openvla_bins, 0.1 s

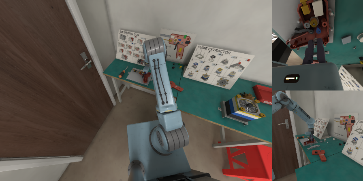R 110 -188 901, 1 58 82, 39 -75 53, 11. Head -9 55. Camera 687, 0 -57 -82

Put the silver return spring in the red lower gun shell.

128 128 128 128 128 128 0 128 128
